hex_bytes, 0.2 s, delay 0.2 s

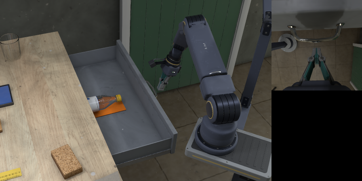R 147 1156 1302, -29 95 -12, -37 1 93, 0. Camera 1931, 2 67 74, 100 -3 0

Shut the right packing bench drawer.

89D8028347F18187FCFFF
